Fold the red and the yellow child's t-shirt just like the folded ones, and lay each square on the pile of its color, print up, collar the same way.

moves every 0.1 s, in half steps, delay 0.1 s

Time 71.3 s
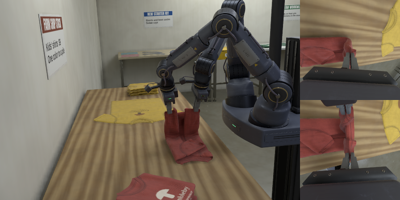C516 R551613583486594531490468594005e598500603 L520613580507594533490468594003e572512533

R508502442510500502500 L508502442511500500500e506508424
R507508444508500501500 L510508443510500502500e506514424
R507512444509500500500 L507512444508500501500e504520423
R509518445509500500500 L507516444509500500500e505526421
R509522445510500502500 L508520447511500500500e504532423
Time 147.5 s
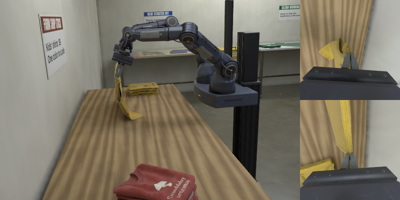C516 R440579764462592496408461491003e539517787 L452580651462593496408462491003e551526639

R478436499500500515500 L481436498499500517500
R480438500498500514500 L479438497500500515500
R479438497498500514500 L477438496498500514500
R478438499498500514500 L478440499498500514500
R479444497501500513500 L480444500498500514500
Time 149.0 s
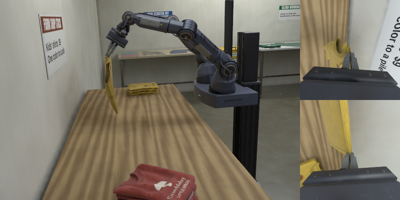C516 R430552763443582494419442492003e540516784 L441552650443582494419443492003e551523645

hold
hold
hold
hold
hold
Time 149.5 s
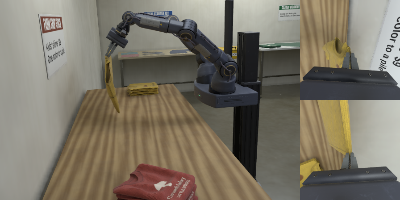C516 R430552763443582494419442492003e540516784 L441552650443582494418443492003e551523645

hold
hold
hold
hold
hold
hold
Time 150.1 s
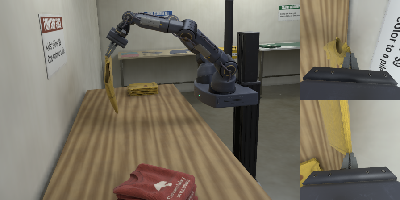C516 R430552763443582494419442492003e540516784 L441552650443582494418443492003e551523645

hold
hold
hold
R529528504 L530528502e527488468
R560558507 L561556505
R593556509 L593556509
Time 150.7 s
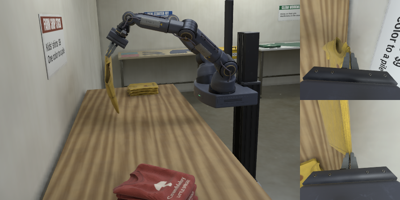C516 R431554763443582494419443492003e542514785 L443555651443582494418443492003e553522643

R607540511 L607540511
R609538512502500496500 L611538512502500496500
R604546512501500494500 L607546511501500494500
R593554509501500494500 L593556509501500494500
R584560509501500494500 L584562509501500494500
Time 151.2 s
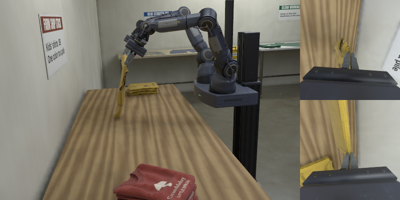C516 R459568766444583494418444492003e565501795 L471569653444583494418444492003e579508634

R576564508501500494500 L575562509501500494500
R571566508501500494500 L571564508501500494500
R567564506 L567564506
R565562507500500496500 L567564506500500496500
R563558506501500494500 L563558506501500494500
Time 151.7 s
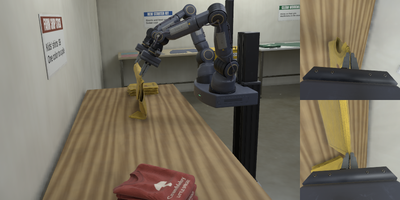C516 R476584767447585494416447492003e572499797 L487584655447585494416447491003e587505635

R562558508 L561558505501500494500
R560558507502500496500 L558556506500500496500
R560558507501500494500 L560558507500500496500
R557554506501500494500 L558554506502500496500
R557554506 L557554506502500495500
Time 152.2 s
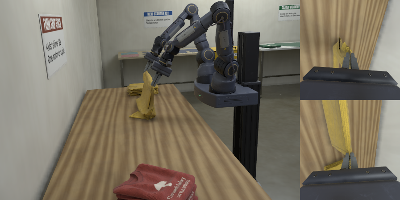C516 R492600769452587495413451491003e575498797 L504601657452587495413451491003e591503637

R559556505500500496500 L557554506501500494500e496504494
R555554505501500494500 L554554507
R552554506 L552554506500500496500
R550554507502500496500 L551552508501500494500
R546548505502500496500 L548548506
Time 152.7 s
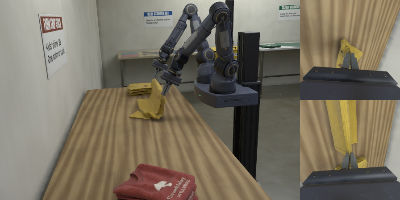C516 R505613770455589495411455491003e573498794 L516614658455589495411455491003e590503636

R542542504501500494500 L542542504500500496500
R544544504501500494500 L542542504
R543546506 L542544504500500496500
R543548506500502496500 L544548504500500496500
R544548504500502496500 L546550505501500494500
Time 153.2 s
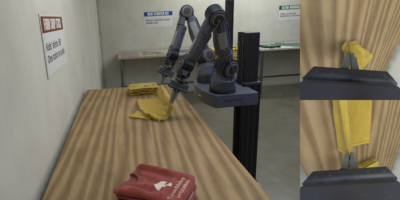C516 R516626772459591496409459490003e565500793 L528626659459591496410458491003e584506634

R544548504500500496500 L546548505
R541544505500500496500 L542544504500500496500
R540542505 L540542503500500496500
R536540503501500498500 L536540503
R531536503 L531536503
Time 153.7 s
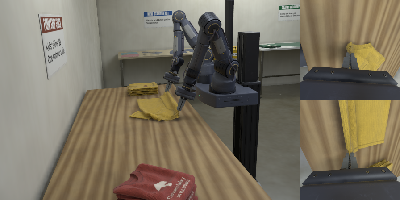C516 R527638773463593496408462491003e553510801 L538638660463593496408462491003e575516625

R529532504 L529532504
R526526505 L525526503
R521522503e475540526 L521520503
R517516501e483534528 L515516500
R510510502e490524522 L511510500
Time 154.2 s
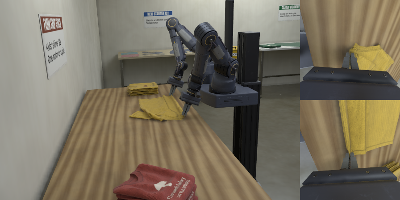C516 R533646773463593496408462491003e543521808 L545646661463593496408463491003e569528618

R506504501e495514515 L508504501
Re497506507
R504500502 L502500501
hold
hold
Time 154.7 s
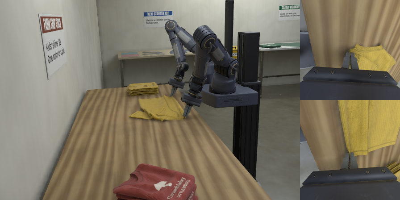C516 R535647773463593496408462491003e542525811 L546647661463593496408463491003e568531616

hold
hold
R502500501
hold
hold
R502500501500500500523 L503500499502500501523
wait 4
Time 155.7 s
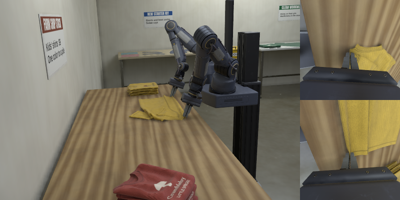C516 R535647773463593496408462491007e542525812 L546647661463593497408462491009e568531616

hold
hold
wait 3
L501500503
hold
hold
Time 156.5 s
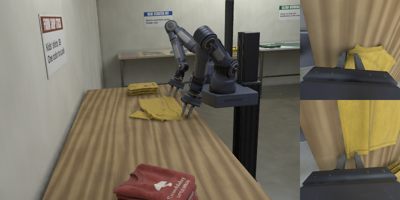C516 R535647773463593496408463491026e542525812 L546648661463593497408463491026e568531616

hold
R502490501501500498500 L503490499499500497500
R504478502500500496500 L504478500500500496500
R505464502501500494500 L506464501501500494500
R505458502502500490500 L506456501500502491500
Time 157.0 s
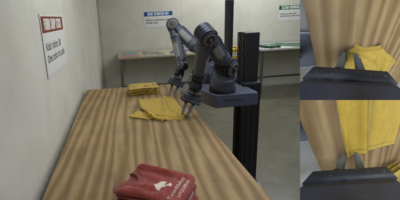C516 R535644774465594497407465491026e547518809 L547644661465594497407465491026e571524620

R497452501502500490500 L496452500499504488500
R489450500500500489500 L486450502499506488500
R486456498500500489500 L479454504500506491503
R483466494500500491500e545456435 L476466505501506494500e524460548
R478476495e524474447 L476478505501506494500
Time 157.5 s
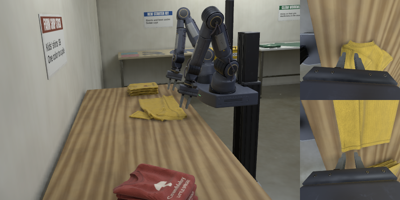C516 R533633774473596498404473490026e562504798 L544633662473596497404473495026e580508633

R477482498502500496500 L476482505499506493500
R474486499501500494500 L471484507499508493500
R470492498501500492503 L460488511499510493500
R465494495501500492500 L450492513499512493500
R463496494501500494500 L446494513499514493500
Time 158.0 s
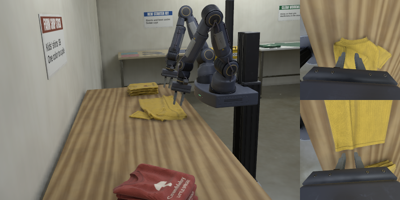C516 R525630773478598498403478490026e565501793 L535629664478598498402478502029e580506637

R459496495501500494500 L441492515499516493500
R458498496501500494500 L440492517498516495500
R456498496499500493500 L437494518498514495500
R454496495499500493500 L435496519498514495500
R454496495501500494500 L433496518499514493500
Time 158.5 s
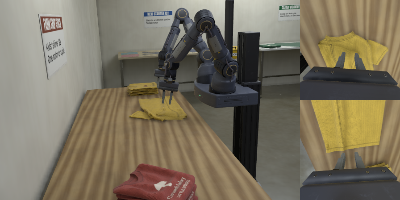C516 R514629771485599498402484490029e559505797 L518628668484599499402485515029e571512635

R452498494501500494500 L430496519499514493500
R454498495501500494500 L434496516498514495500
R456498496501500494500 L435496517498514495500
R459498495501500494500 L438498516498514495500
R459500495501500494500 L438498516499514493500
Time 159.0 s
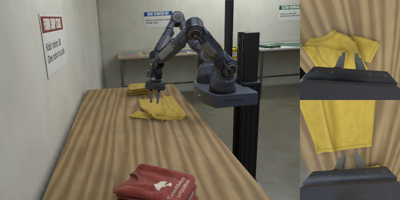C516 R502629770491600499401491490029e551510798 L501627672491600499404491528029e558521636

R459502495 L439502514500512496500
R460506495502500496500 L441508513500510496500
R462512496502500496500 L446514513500510496500
R460520495500500496500 L446522513500510496500
R462528496500500496500 L446530513499510497500
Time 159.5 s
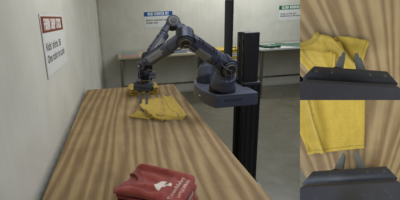C516 R491631769496600500401495490029e543516797 L485630676496600500407497538029e547531640

R463532494502500496500 L446536513499510497500
R466532493502500496500 L449538510501508498500
R471530496 L457536507501508498500
R477524496499500497500 L466528507501506498500
R484516497 L475520506501504498500
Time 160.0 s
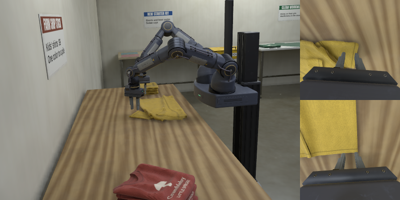C516 R481639767499600500400499490029e533525794 L472639679499600500411499545029e536545646

R492508499 L486510502500502500500
hold
R502500501
hold
hold
hold
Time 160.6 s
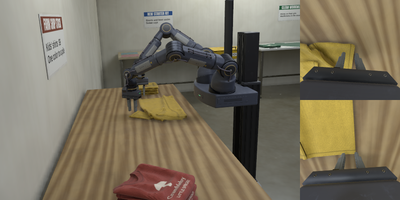C516 R480641767500600500400500490029e531528794 L469641679500600500411500546029e533549648

hold
R501496498
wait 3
R503502499 L502504501
R503508499 L502508501
R502514501 L503512499
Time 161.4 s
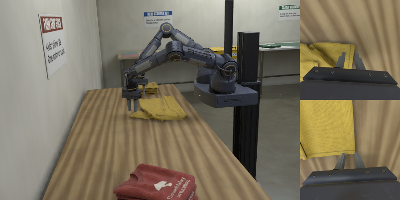C516 R479641767500600500400500490029e531528794 L469641679500600500411500546029e533549648

R502518501 L504516500
R502522501 L504522500
R503524499 L504524500
R503522499 L505524498
R503518499 L505520498
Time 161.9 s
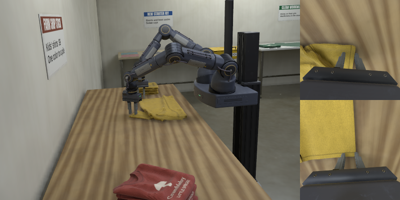C516 R480646767500600500400500490029e528531793 L469646679500600500411500546029e532552648

R502514501 L504514500
R502510501 L502508501
R502504501
L502506501
R502504501
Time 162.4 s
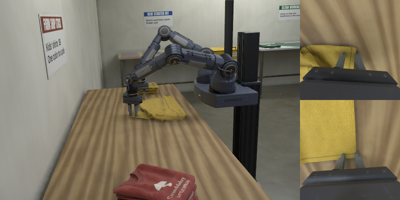C516 R480649767500600500400500490029e527533793 L470649679500600500411500546029e532553648

hold
R502504501500500500496 L504506500500502500497
R504504500
R506504501500500500492 L507506499500500500492
R506504501
R506504501500500500495 L508506497499500497493
R508504501 L508506497
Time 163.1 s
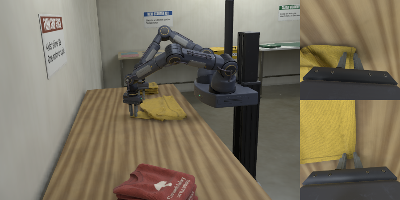C516 R480649767500600500400500490022e527533793 L470649679499600500411499546022e532553648

R508504501500500500496 L508506497500500500495
R510504502 L511506496500500500500
R508504501500500500497 L511506496500500500496
R508504501
R508504501500498500497 L508506497499500497497
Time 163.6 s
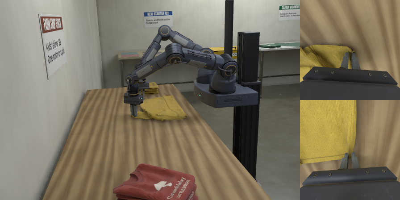C516 R481649767500600500400500490010e528533793 L471649678499600500411499546009e533552647

R511504500 L509506495
L508506497
R509504500 L511506496500500500500
R511504500
L508506497
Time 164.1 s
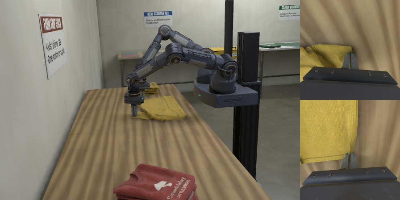C516 R482649767499600500401499490005e528532793 L472649678500600500411500546003e533552647

hold
hold
R504502500 L503504497
R504500500 L501502498
R502498501501500498495 L496498498
R500494500 L493494497
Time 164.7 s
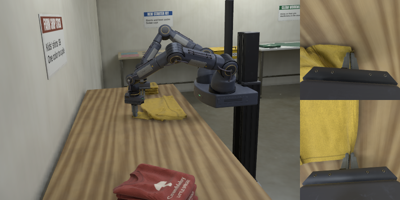C516 R482649767500600500401500490005e528532793 L472649678500600500411500546003e533552646

R498492499 L488492497
R496490498 L486490498
R496492498 L486492498
R496494498 L484494497
R496496500 L484496497
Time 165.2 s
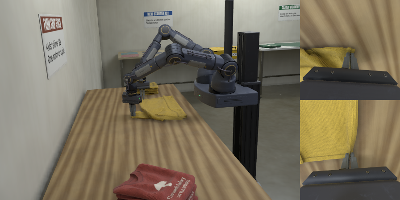C516 R481648767500600500401500490005e528531793 L468648677500600500411500546003e532554648

R496498500 L484498497
R496498500 L485498495
R496498498 L487498494
R498498499 L491498496
L495500498
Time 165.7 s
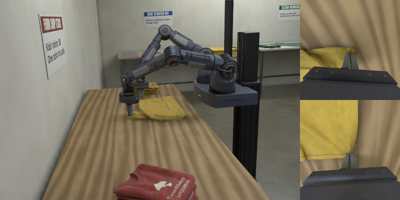C516 R480647767500600500401500490003e528532793 L464647676500600500411500546003e531556649

R500500500
L501498498
L501498498
hold
hold
hold
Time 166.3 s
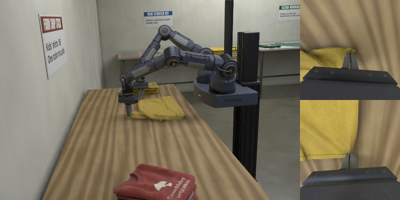C516 R479648767500600500401500490003e528532793 L463647676500600500411500546003e531557650

R503496499501500503500 L504492500499498502500e502500495
R504494500499500506500 L508482501501496503500
R506490501500500511500 L513470501502492505500
R508488501499500513500 L516464503503490508500
R506486501498500514500 L520458500503488508500
R508484501498500514500 L523456502503486508500
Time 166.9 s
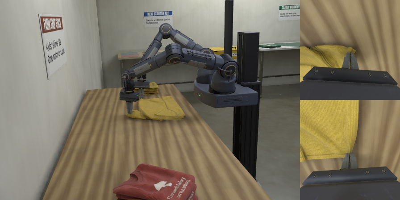C516 R480646767494600500401494490003e530529793 L465642676496600501409496542003e533551647

R509486500500500515500 L527458503503486508500
R511488500499500517500 L531462503502484510500
R511490500500500515500 L534466502502482510500
R511488500498500514500 L538466504502480510500
R513490501498500514500 L540468503502478510500
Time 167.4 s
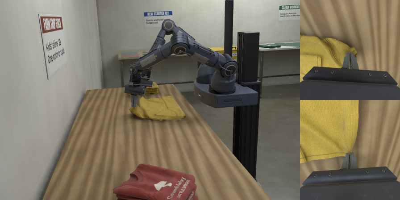C516 R482643767480598498403479490003e536521790 L473632677487599502405487527003e543535642

R513490501498500514500 L544468504501478512500
R513492501499500513500 L549470504501478512500
R513492501499500513500 L550474505502478510500
R514492502501500513500 L550476505502478510500
R515492500500500515500 L550480505502478510500
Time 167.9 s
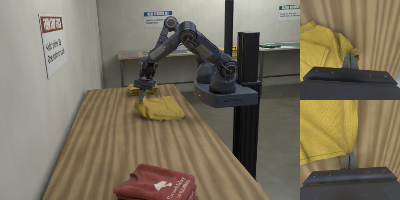C516 R485641768469595497405469490003e539517785 L483625678478598500403478509003e551524642

R515496500499500513500 L550484505502478510500e536462507
R515496500499500513500 L550488505502478510500
R515498500499500513500 L550492507500478511500
R515496500498500514500 L549498504498478510500
R514498502499500513500 L550504505497478512500
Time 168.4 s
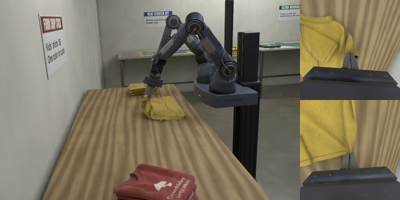C516 R489640768457590496410457491003e542514762 L497621679468595496406468488003e562512648

R514500504499500513500 L550508505497476512500
R514502502499500513500 L550512507497476512500
R514502502498500514500e497526437 L550516507496476509500
R514502502499500513500 L550518505496476509500
R514502502501500513500 L550520505495476511500
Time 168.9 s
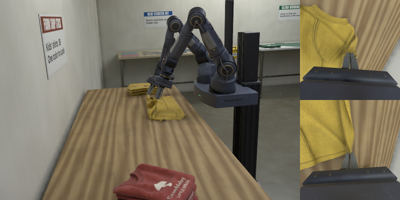C516 R492640768448585494415448492003e542518749 L508624680462591487413459473003e564507656

R514504502499500513500 L548522506497476512500
R514504502498500514500 L546522505497476512500
R514504502499500513500 L544522504496480509500
R515504500500500511500 L544522504496484509500
R514506502500500511500 L540524503496486509500
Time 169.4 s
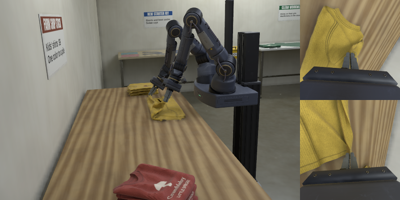C516 R495641769439579494422439492003e540525739 L520630682457587475424450458003e560508666

R514508502498500510500 L540530505496486509500
R513510501499500508500 L540534505495488506500
R513510501499500508500 L540536505495488506500
R513508501500500509500 L536534503495490506500
R512508503500500509500 L530530502498490505500
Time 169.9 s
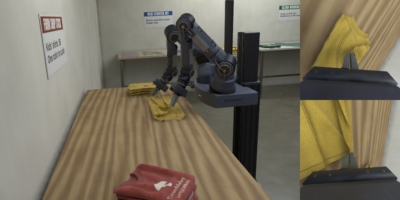C516 R498643769433574493427433493003e537532735 L530638683454582467433443452003e551516676

R508506501 L522522501498492504500
R506504501498500504500 L514516502498496504500
L508508501
R503500499
hold
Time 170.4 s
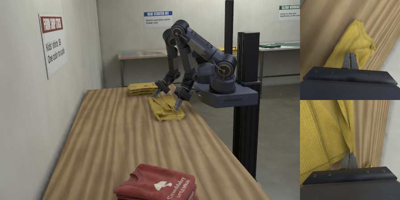C516 R500645769430571493430429493003e535537733 L534643683453580463438440450003e544523684

hold
R502498501500500500519 L503498499500498500519
hold
hold
L502500501
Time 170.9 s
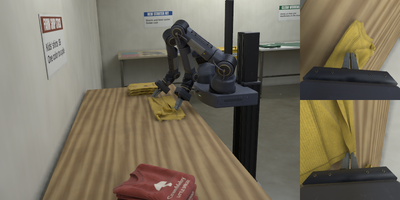C516 R500645769430571493430429493012e535537733 L535643683453580462438440449003e544523684

hold
hold
hold
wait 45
R509496500 L507494503501500498500
R517490501501500498500 L514488508502500496503
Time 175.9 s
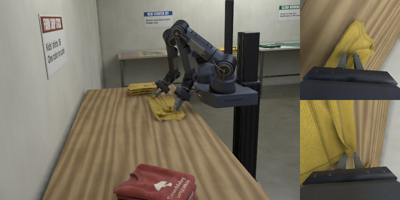C516 R500645769430571493430429493022e535537733 L535643683454580462438440449022e545523684

R527482503502500496500 L520480513504500495500
R531476503501500494503 L521474516506502492504
R536470503499502487500 L517468512509506489500
R536464503501502478505 L509464509511510485500
R536460503501502474500e566402543 L507464503512512483500
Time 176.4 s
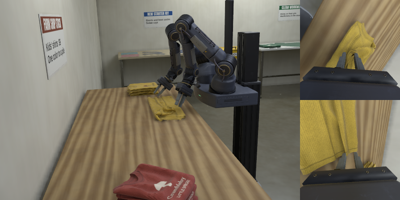C516 R508639770437577494423437493027e542524737 L539636686459586469431449449026e553513676

R534460502500504471500 L505464502513514482503
R531460503500506471500 L505464504513516482500
R529462504500508471500 L502466505510518483500
R527468503499512473500 L499468506508520486500
R524470504497516477503 L494470508508522486500
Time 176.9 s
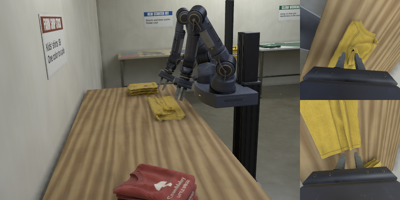C516 R515630770456589495410455498027e558505753 L539628687469593482418464454029e565505663

R523470504496518479500 L491472509507522485500
R521470503497520477500 L488472512505522485503
R520470505499520478500 L485472515506522487500
R521472503496518479500 L483474514506522487500
R520476500496516479500 L482478512506522487500
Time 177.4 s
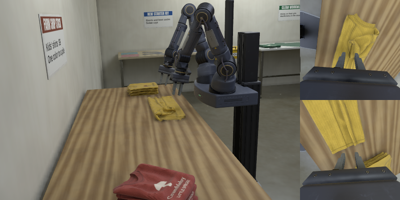C516 R520622771473596499405474514030e570497786 L536621690479597493408477469029e574503653

R516482498497514481500 L482484512505518489500
R512488497498510486500 L484488511503514493500
R508492497498508490500 L490492507502510495500
L496494505
L500498500
